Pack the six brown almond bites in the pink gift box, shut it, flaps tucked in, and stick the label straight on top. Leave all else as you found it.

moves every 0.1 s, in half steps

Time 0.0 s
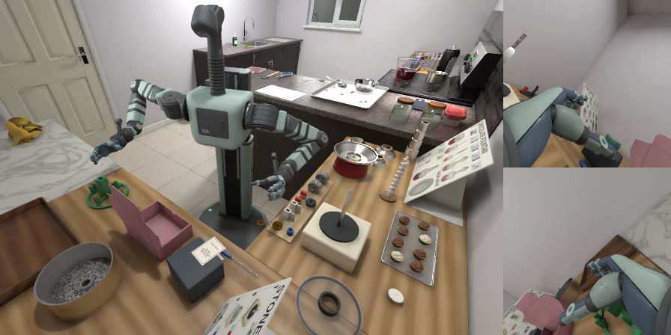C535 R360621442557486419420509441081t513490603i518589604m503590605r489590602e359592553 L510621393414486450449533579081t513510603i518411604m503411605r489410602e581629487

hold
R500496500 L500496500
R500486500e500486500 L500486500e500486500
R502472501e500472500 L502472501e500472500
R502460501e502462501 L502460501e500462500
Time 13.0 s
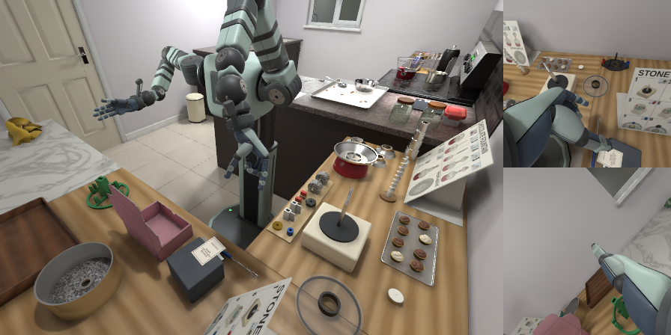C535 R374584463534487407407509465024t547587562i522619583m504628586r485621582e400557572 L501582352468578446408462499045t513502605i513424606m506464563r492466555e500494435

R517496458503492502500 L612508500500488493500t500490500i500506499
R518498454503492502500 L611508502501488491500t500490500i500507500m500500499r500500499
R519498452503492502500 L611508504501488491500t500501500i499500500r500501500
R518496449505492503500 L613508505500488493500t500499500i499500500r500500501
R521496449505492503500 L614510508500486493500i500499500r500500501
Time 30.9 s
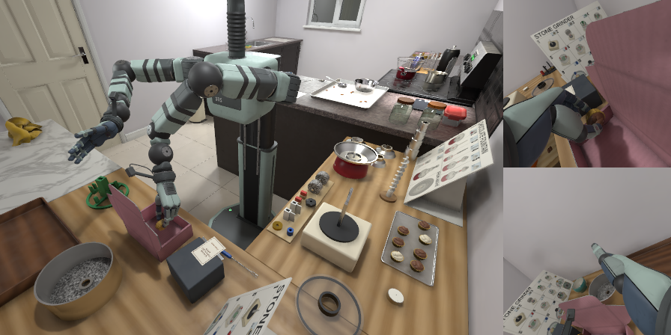C535 R399581392568510427427510433024t547587562i522619583m504628586r485621582e368561510 L433635369472592474432499573012t512478604i513443605m505464558r492465551e471542410

L434520539505510496500
L452512530504508498500e477538526
L473506518e490534508
L493504507502502501500e497518501
hold
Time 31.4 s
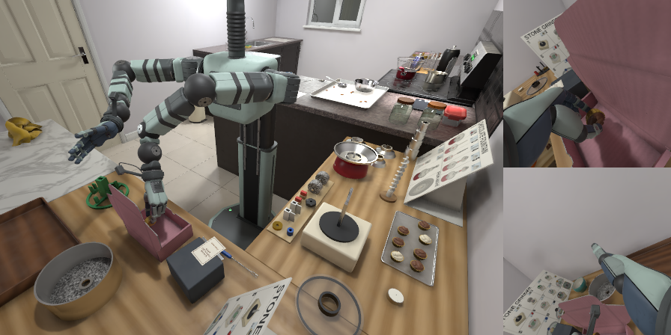C535 R399582392568510427427510433024t547587562i522619583m504628586r485621582e368561510 L423638374472594478435498576012t512478604i513443605m505464558r492465551e466551416

hold
hold
L499520497
L497542493e494554501
L497552491e497570498
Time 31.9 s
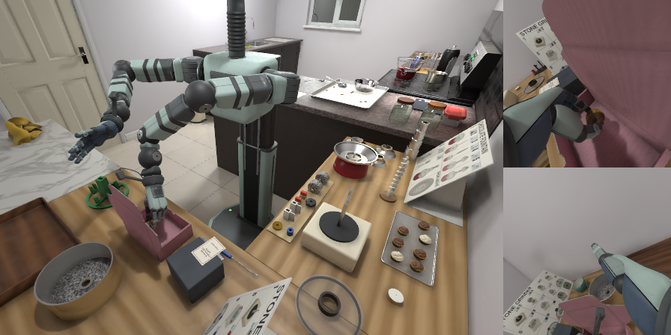C535 R399581392568510427427510433024t547587562i522619583m504628586r485621582e368561510 L422644373472593478436498576012t512478604i513443605m505464558r492465551e465555416

L500552490e498574499
L502546497e499562504
L503538499e500556507
L502530501e502548508
L507526500e500538507
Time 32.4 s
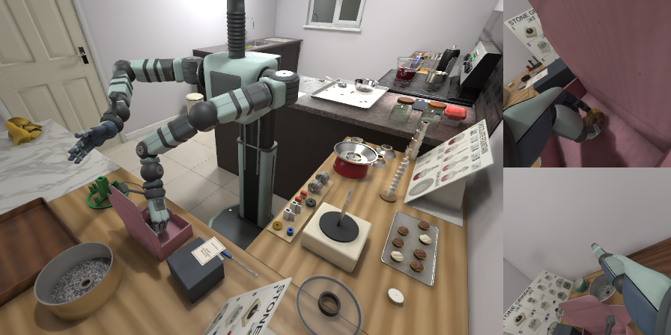C535 R399581392568510427427510433024t547587562i522619583m504628586r485621582e368561510 L421655372472593478435498576012t512478604i513443605m505464558r492465551e466571416

L507514500e499524504
L504504501e499512504
L504502501500500500500e495508507
hold
hold
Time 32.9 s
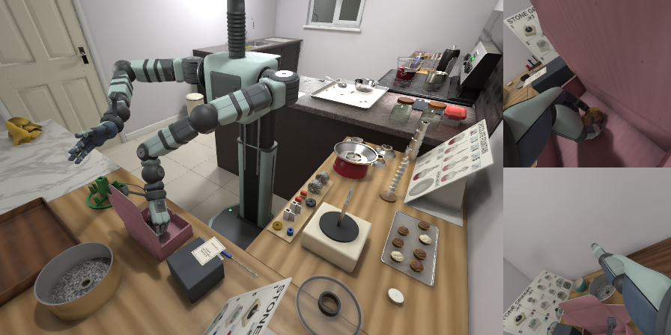C535 R399581392568510427427510433024t547587562i522619583m504628586r485621582e368561510 L422656372472593478435498576012t513478604i513443605m505464558r492465551e466573417

hold
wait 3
Lt500496499r500500499
Lt500498500i500502500
Lt500501500i500499500r500500501
Lr500500501
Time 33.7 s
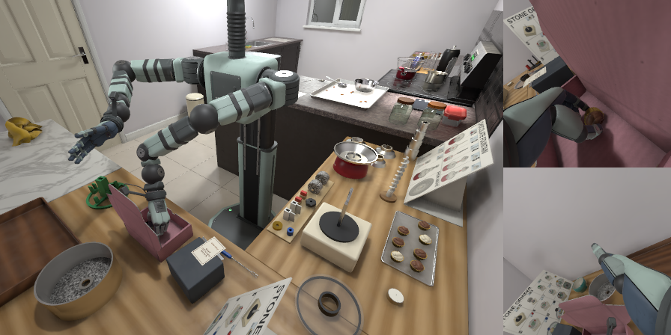C535 R399581392568510427427510433024t547587562i522619583m504628586r485621582e368561510 L422656372472593478435498576014t512480605i513443606m505464558r492465551e466573417

Lt500501500i500499500
Lt500501500i500499500
Lt500502500i500497500
Lt500506500i500494500m500500501
Lt500507500i500493500m500500502r500501502
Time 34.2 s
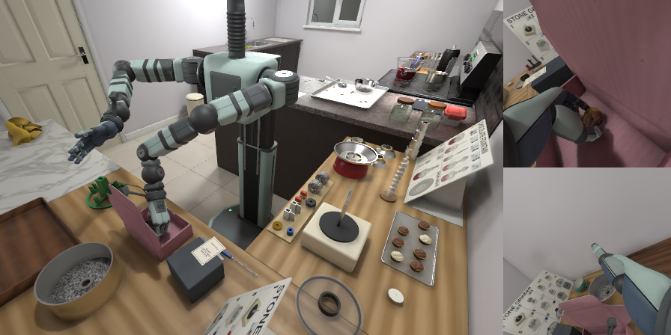C535 R399581392568510427427510433024t547587562i522619583m504628586r485621582e368561510 L422657372472593478435498576020t512483605i513438606m505464558r492465552e466573417

Lt500505500m500500503r500501503
Lm500500503
Lr500500502
Lm500500502
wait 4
L506496502
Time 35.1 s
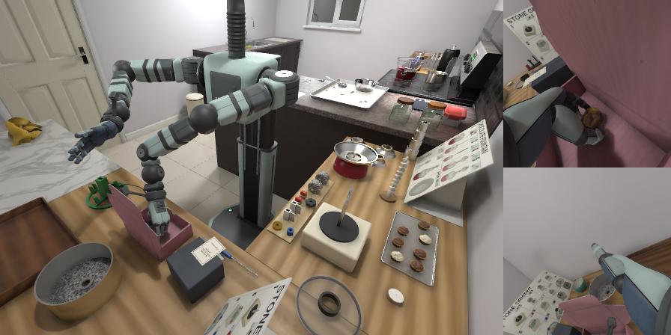C535 R399581392568510427427510433024t547587562i522619583m504628586r485621582e368561510 L422656372472593478435498576025t512487605i513434606m505464563r492466555e466573417

hold
hold
hold
L508490496
L513482492
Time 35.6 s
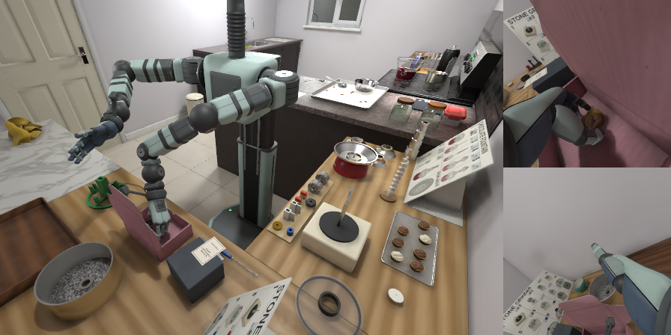C535 R399581392568510427427510433024t547587562i522619583m504628586r485621582e368561510 L422655372472593478436498576025t512487605i513434606m505464563r492466555e466572415

L516482487
L515488486
L514490487
L512492489
L512494489
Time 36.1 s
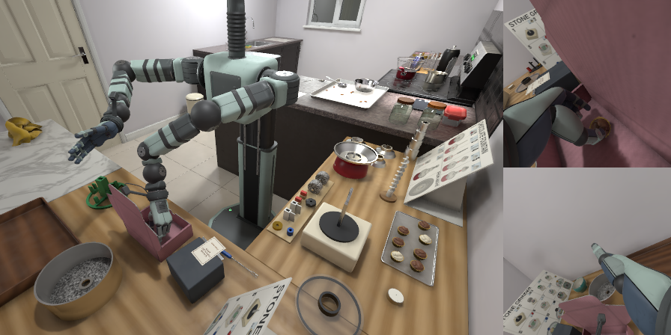C535 R399581392568510428427510433024t547587562i522619583m504628586r485621582e368561510 L425652368472593478435498576026t512487605i513434606m505464563r492466555e469568411

L512494489
L514496490
L515494489
L511486491
L509472497
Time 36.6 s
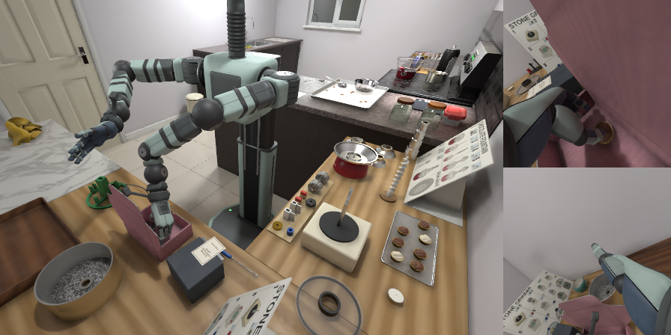C535 R399581391568510428427510433024t547587562i522619583m504628586r485621582e368561510 L428650365472593478436498576026t512487605i513434606m505464563r492466555e471565407

L511450505
L511436512
L513440516e505444496
L516456516e501452503
L512476511e499472504
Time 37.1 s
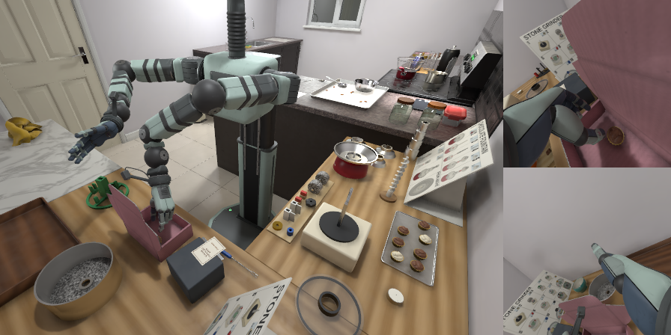C535 R399581392568510427427510433024t547587562i522619583m504628586r485621582e368561510 L430637368472593478436498577026t512487605i513434606m505464563r492466555e473552405

hold
L503498499
hold
hold
hold
L526492498500496500500t500503500i500497500e506488495
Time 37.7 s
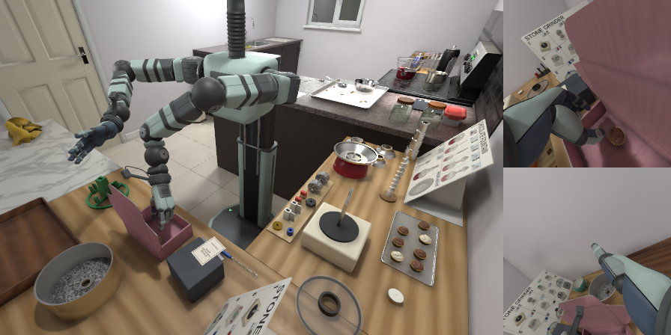C535 R399582392568510428427510433024t547587562i522619583m504628586r485621582e368561510 L430636368472593478436498576026t512487605i513434606m505464563r492466555e473550405

L551486494497492501500t500505500i500495500e514470490
L574480488497488501500e522452489
L592476486497484501500e527444489
L602470486496482499500e531442490
L605468485496480499500e535446488
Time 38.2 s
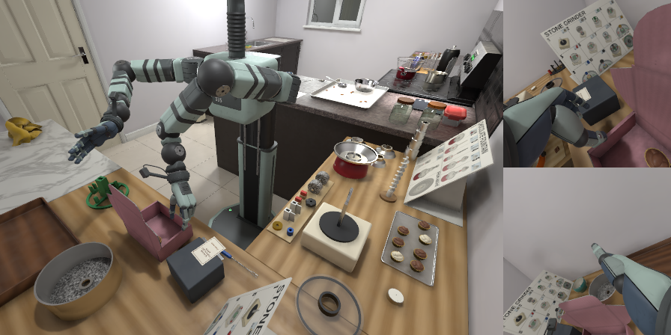C535 R399581392568510428427510433024t547587562i522619583m504628586r485621582e368561510 L451631365475593472427500568032t512492605i513430606m505464563r492466555e480537402

L602468483497480501500e538448490
L600466482497480501500e539452493
L601464480496480499500
L601462480496482499500
L600460482497482501500
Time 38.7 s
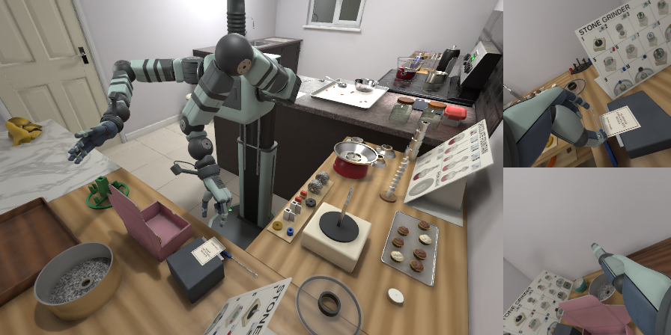C535 R399581392568510428427510433024t547587562i522619583m504628586r485621582e368561510 L478622359480591465416502554033t512492605i513430606m505464563r492466555e493524398

L601460480497480501500
L600460479496480499500
L599460481496482499500
L599462484496482499500
L601464485496482499500e555468509
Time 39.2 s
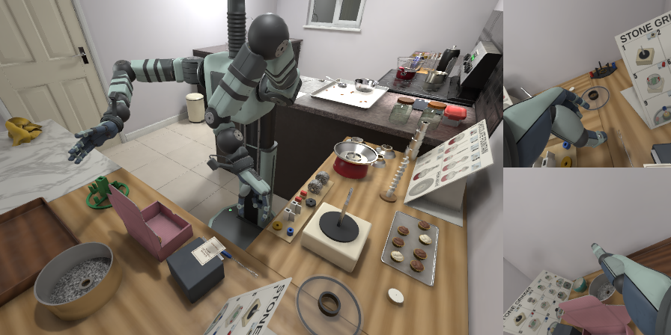C535 R399581392568510428427510433024t547587562i522619583m504628586r485621582e368561510 L505611354487590458407504538033t512492605i513430606m505464563r492466555e512514396

L602466486496480499500e552470512
L602468486496480499500e563478507
L604474487497480501500
L607476489497482501500
L608478492496482499500
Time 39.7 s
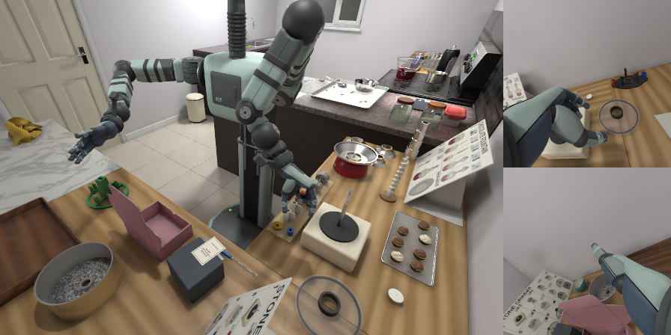C535 R399581392568510428427510433024t547587562i522619583m504628586r485621582e368561510 L530604350494589454403504522033t512492605i513430606m505464563r492466555e531507399

L607480494496480499500
L607482494496480499500
L607482496496480499500
L608486499496480499500
L607490501496482499500
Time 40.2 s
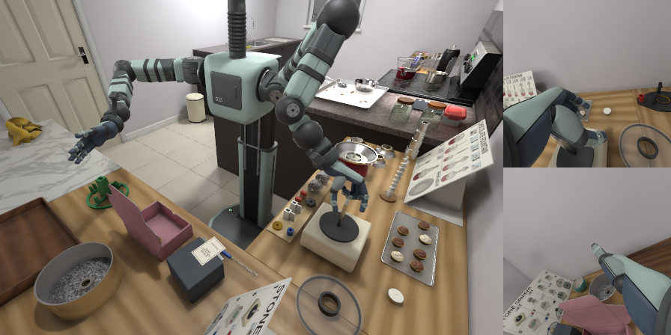C535 R399581391568510428427510433024t547587562i522619583m504628586r485621582e368561510 L559599347502587451400505504033t512492605i513430606m505464563r492466555e551507403

L606496505496480499500e531500514
L606500513496480499500e499492509
L604506519494480498500e483492500
L601512526494480498500e480500491
L598520534496478499500e479508481
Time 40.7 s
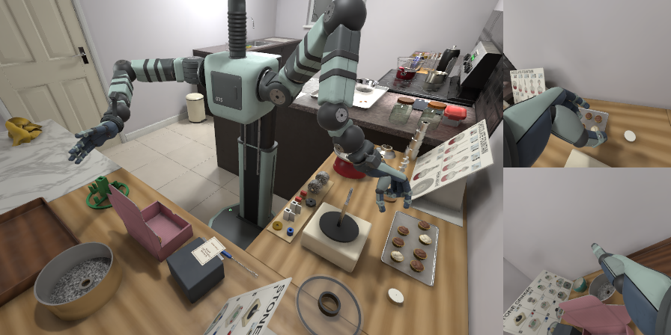C535 R399581391568510427427510433024t547587562i522619583m504628586r485621582e368561510 L591600351513585448402505483033t512492605i513430606m505464563r492466555e553506406

L595526539496478499500e479518471
L591534544496480499500e485528465
L587540550496480499500e512536472
L581546556496480499500
L574550561496480499500
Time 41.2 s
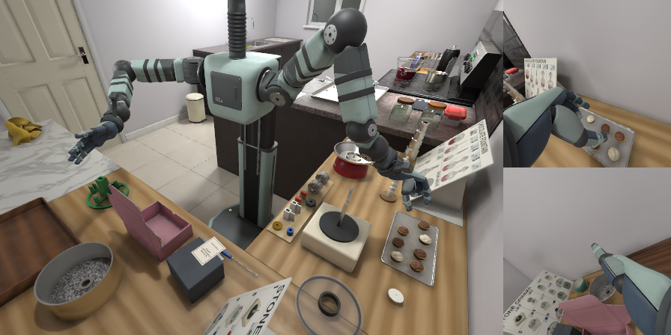C535 R399582391568510428427510433024t547587562i522619583m504628586r485621582e368561510 L615610363523582448407504464033t512492605i513430606m505464563r492466555e555513399

L570554563496480499500
L565556564497480501500
L564556566497482501500
L564556566496482499500
L562560565496480499500
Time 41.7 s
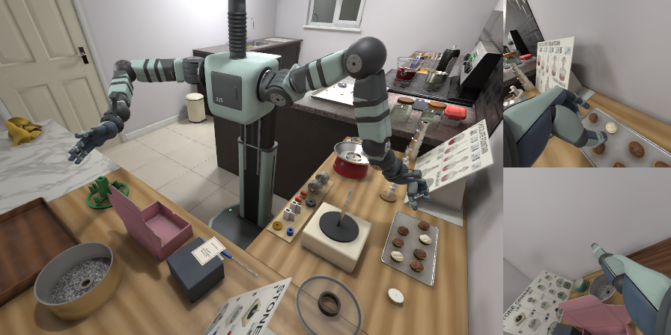C535 R399581391568510428427510433024t547587562i522619583m504628586r485621582e368561510 L633626379532581451415502447033t512492605i513430606m505464563r492466555e569527397

L560562561496480499500
L551566553496482499500
L541568543497482501500
L522558525497486501500
L506544509497490501500
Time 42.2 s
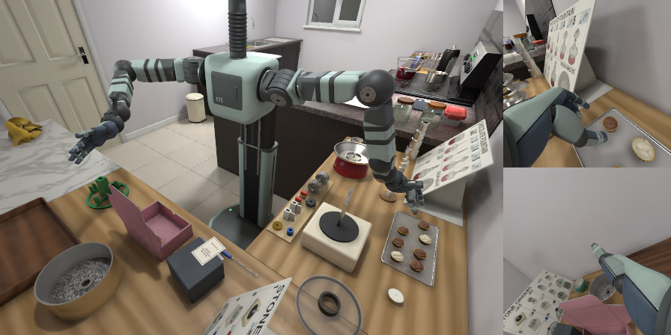C535 R400581391568510428427510433024t547587562i522619583m504628586r485621582e368561510 L646644391540579454425500434033t512492605i513430606m505464563r492466555e581544399

L499522504
L498506503
hold
hold
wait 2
L499498502
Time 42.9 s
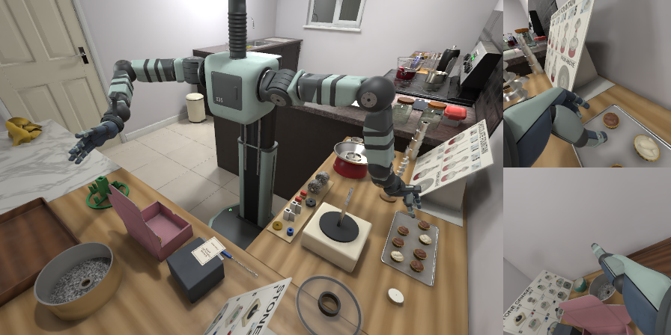C535 R399581391568510427427510433024t547587562i522619583m504628586r485621582e368561509 L646647392541579455426500433033t512492605i513430606m505464563r492466555e582547400

L496498502
hold
hold
hold
L511508495
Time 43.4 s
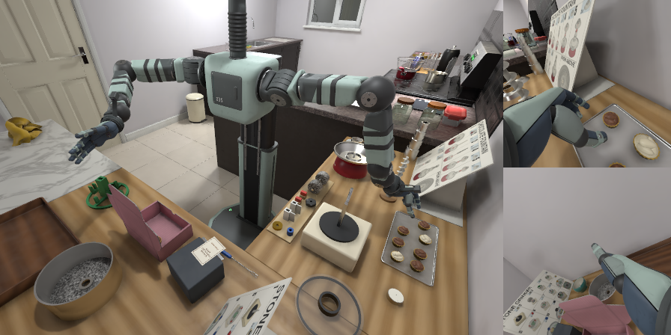C535 R399581391568510428427510433024t547587562i522619583m504628586r485621582e368561509 L646647391541579455426500433033t512492605i513430606m505464563r492466555e582547400

L521520488
L526526484
L527526482
L524526487
L518524491
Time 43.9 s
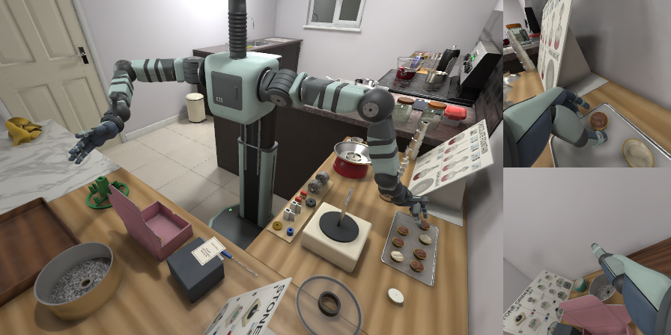C535 R400581391568510428427510433024t547587562i522619583m504628586r485621582e368561509 L653654387541579455426499433033t512492605i513430606m505464563r492466555e586556403

L512522494
L506518495
L503510499
hold
hold
hold
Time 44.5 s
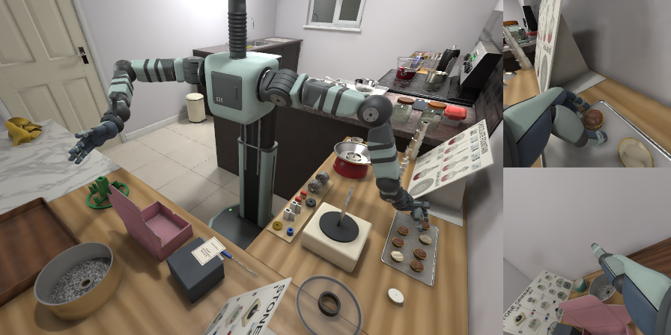C535 R399581391568510427427510433024t547587562i522619583m504628586r485621582e368561510 L654658385541579454426500433033t512492605i513430606m505464563r492466555e589561406

hold
Lt501495500i500503500
Lt501494500i500504500
hold
Lt500496500i500504500
Lt500496500i500505500
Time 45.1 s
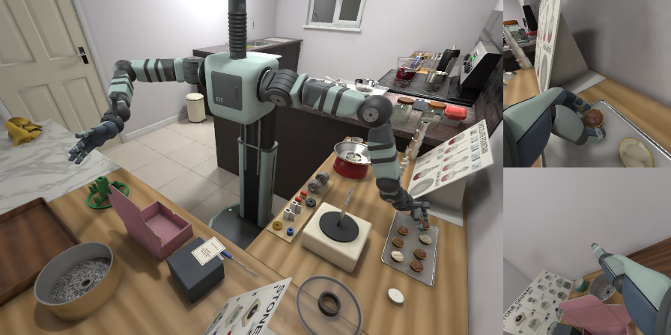C535 R400581391568510428427510433024t547587562i522619583m504628586r485621582e368561509 L654658385541579454426499433024t513486605i513434606m505464563r492466555e589561406

Lt500496500i500505500
Lt500496500i500506500
Lt500496500i500506500
Lt500501500i500502500
Lt500496499i500505499m500500499r500500499
L499486502m500500497r500500498
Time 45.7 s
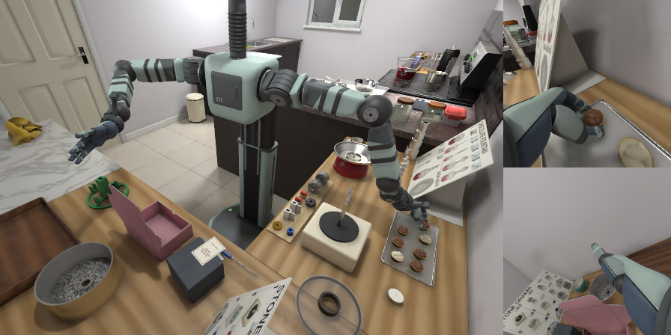C535 R399581391568510428427510433024t547587562i522619583m504628586r485621582e368561509 L654658385541579454426499433020t513484605i513439606m505464563r492466555e589561406

L499462502t500493499i500506499
L491438496501504498500m500500497r500500498
L476418488501508498500m500500498r500500498e463422469
L458412480501514498500t501495499m500500498e458412476
L443418470501520498500e453416480
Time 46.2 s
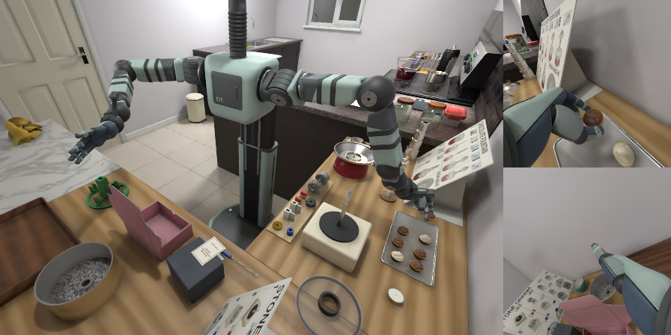C535 R399581391568510427427510433024t547587562i522619583m504628586r485621582e368561510 L649641382539579453422501437018t513482604i512440606m505464558r492466552e581544399

L432430465501524498500
L425436460501526498500
L422440458501526498500
L422440458502526497500
L422440458502528497500
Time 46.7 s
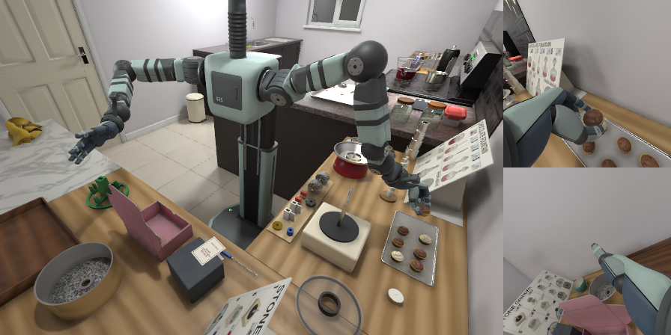C535 R399581391568510427427510433024t547587562i522619583m504628586r485621582e368561509 L629624371529579446410504457018t513482604i512440606m505464558r492466552e567525397

L422438458502528497500
L422440458501528498500
L421444460501528498500t499495500r500499499e431450505
L416450459504528498500e426458505
L412454458504528498500e435462513
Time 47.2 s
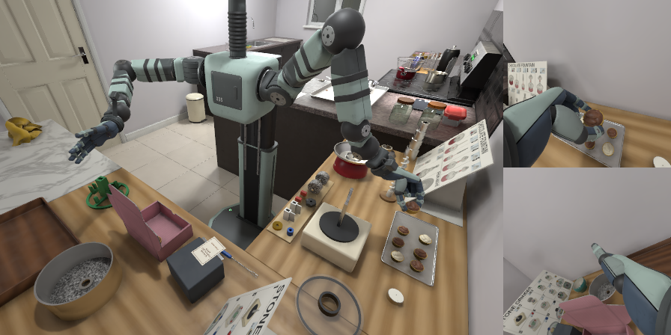C535 R399581391568510427427510433024t547587562i522619583m504628586r485621582e368561510 L609610361517580442402506480018t513483605i512440606m505464558r492466551e550511399

L409458459501528498500
L408464461501530498500
L407474462502530497500
L404484463502530497500
L402494466502530497500
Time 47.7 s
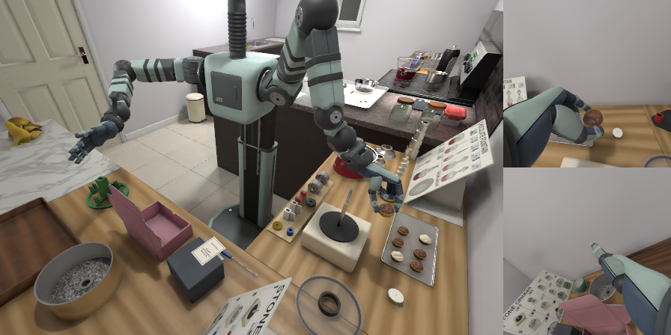C535 R399581392568510427427510433024t547587562i522619583m504628586r485621582e368561510 L580601348502581441401510511018t512483605i512440606m505464558r492465551e535504403

L401504468501530498500
L400516472503530499500
L401524478504528498500
L402530483502528497500
L400530489501528498500
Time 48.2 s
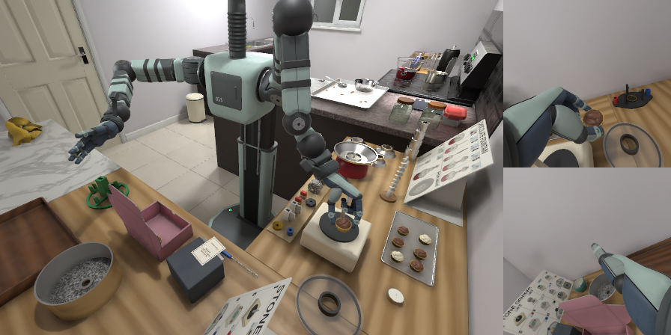C535 R399581391568510427427510433024t547587562i522619583m504628586r485621582e368561510 L553605341488583445408512537018t512483605i512440606m505464558r492465551e521507400

L399530498501528498500
L397528504501530498500
L398526510503530499500
L399526513501528498500
L400526518502528497500
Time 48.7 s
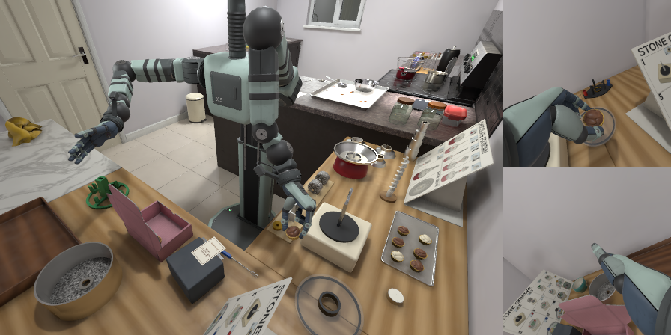C535 R399581391568510427427510433024t547587562i522619583m504628586r485621582e368561510 L524613342476584451421512561018t512483605i512440606m505464558r492465551e506513399

L399524520502528497500
L401522524503528499500
L401522526503528499500
L402522529502528497500e456520514
L402522532501526498500e461520514
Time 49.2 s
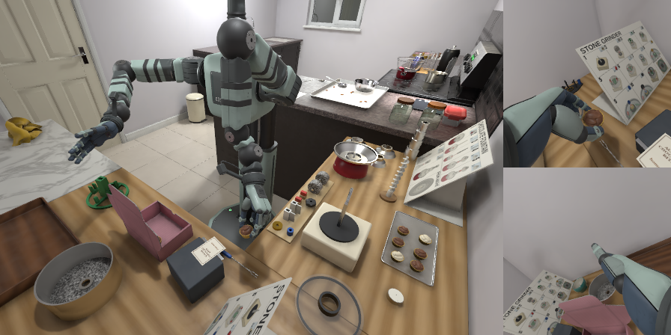C535 R399581392568510427427510433024t547587562i522619583m504628586r485621582e368561510 L496620349466586461441513579018t512483605i512440606m505464558r492465551e491518404

L403522535503526499500
L403520535501528498500t501495499i501505499
L403518535502528497500e473518511
L403520535502528497500e493518493
L404520533503526499500e490520493
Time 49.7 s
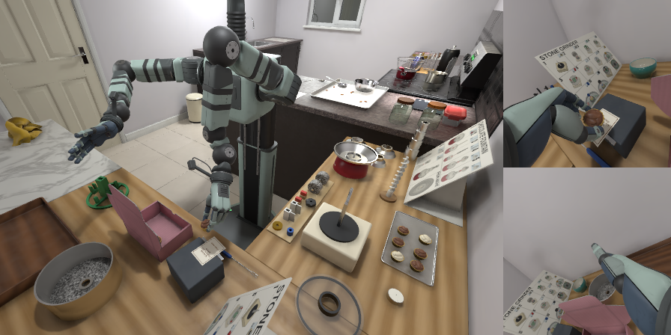C535 R399581392568510427427510433024t547587562i522619583m504628586r485621582e368561510 L469626359460587472463512592018t512483605i513440606m505464558r492465551e483522407

L406522534503526499500e487524494
L406520534501528498500e487526494
L406522534502528497500e491530489
L404522536502526497500e490532490
L404522536503526499500e491536489
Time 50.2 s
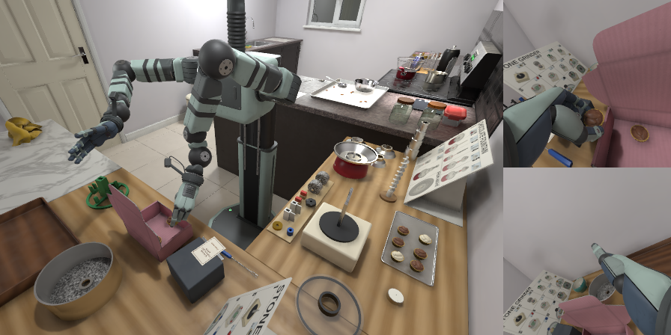C535 R399581392568510427427510433024t547587562i522619583m504628586r485621582e368561510 L444631367457589484485511598018t512483605i513440606m505464558r492465551e480530406

L407522535503528499500e490536490
L413522534501526498500e487542491
L428520530501522498500e488540492
L448514522501516498500e490530498
L471506514502510501500
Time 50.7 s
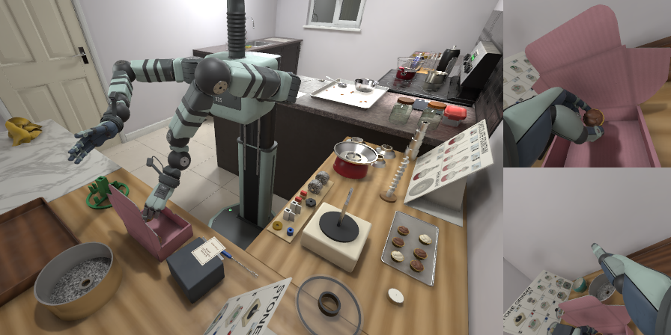C535 R399582392568510427427510433024t547587562i522619583m504628586r485621582e368561510 L421638376456590495508509599018t512483605i513440606m505464558r492465551e477539404

L490502508502504501500
hold
hold
hold
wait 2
L506498499
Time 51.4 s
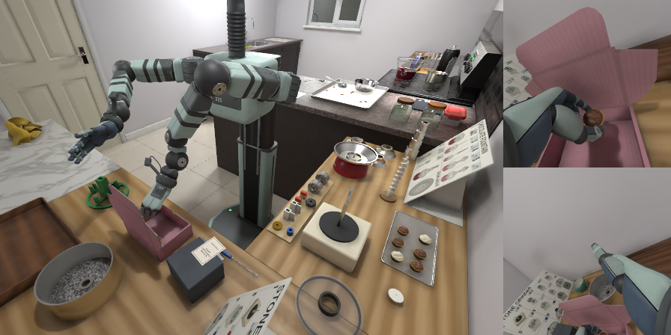C535 R399581392568510428427510433024t547587562i522619583m504628586r485621582e368561510 L418639378456590497511508599018t512483605i513440606m505464558r492465551e476539405

hold
hold
hold
L501518498
L501540496
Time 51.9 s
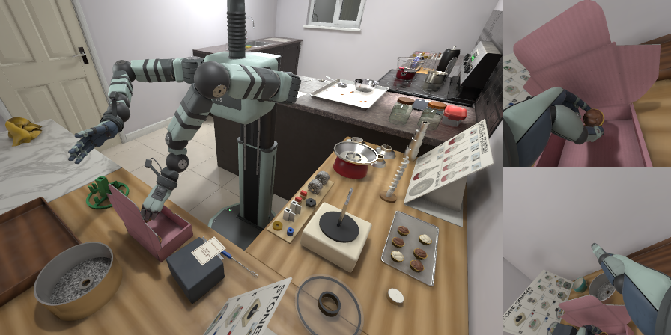C535 R399581392568510427427510433024t547587562i522619583m504628586r485621582e368561510 L418641377456590497511508599018t512483605i513440606m505464558r492465551e476541404

L501550496e495550489
L501550496e503556482
L502546497e501550488
L504540498t502494499e497540498
L503532499e494534501
